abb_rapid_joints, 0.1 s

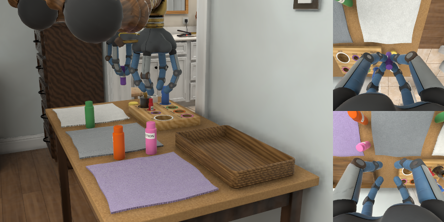R joints 51 51 -92 110 51 -101 11, 592 -161 170, 1 1 -100, 70 71 1, 53, tips 0 -37 179, 36 0 179, 0 36 179, -37 0 179. L joints -63 51 91 108 -52 -100 -87, 608 204 164, 0 1 -100, -71 70 1, 17, tips 0 20 178, 18 0 178, 0 -17 179, -19 0 179. Torso joints 506. Base. Camera 161 -1192 408, 40 88 -27, 91 -42 0
T_ROB_R: MoveAbsJ [51.0,50.7,-92.0,110.4,51.5,-100.6,10.9], vmax, fine, tool0;
T_ROB_R: g_MoveTo 53.1;
T_ROB_R: Set_thumb [0.0,-36.5,178.6];
T_ROB_R: Set_index [36.4,-0.4,178.8];
T_ROB_R: Set_middle [0.5,36.1,179.0];
T_ROB_R: Set_ring [-36.5,0.3,179.0];
T_ROB_L: MoveAbsJ [-62.6,51.1,91.3,107.8,-52.4,-99.6,-87.0], vmax, fine, tool0;
T_ROB_L: g_MoveTo 17.3;
T_ROB_L: Set_thumb [0.0,20.4,178.2];
T_ROB_L: Set_index [18.3,0.0,178.3];
T_ROB_L: Set_middle [-0.2,-16.5,178.6];
T_ROB_L: Set_ring [-18.7,0.3,178.6];
Set_torso [505.9];
Set_base [0.0,0.0,0.0];

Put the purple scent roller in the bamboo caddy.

T_ROB_R: MoveAbsJ [57.5,50.8,-94.8,113.9,51.8,-101.2,8.9], vmax, fine, tool0;
T_ROB_R: g_MoveTo 53.0;
T_ROB_R: Set_thumb [0.0,-36.1,178.6];
T_ROB_R: Set_index [36.0,-0.4,178.7];
T_ROB_R: Set_middle [0.5,35.8,178.9];
T_ROB_R: Set_ring [-36.2,0.3,179.0];
T_ROB_L: MoveAbsJ [-64.2,52.3,90.6,105.5,-53.3,-98.5,-83.3], vmax, fine, tool0;
T_ROB_L: g_MoveTo 2.6;
T_ROB_L: Set_thumb [0.0,11.1,173.2];
T_ROB_L: Set_index [4.6,0.0,170.7];
T_ROB_L: Set_middle [-0.8,-2.9,171.0];
T_ROB_L: Set_ring [-4.3,0.1,170.4];
Set_base [0.0,-0.1,0.0];
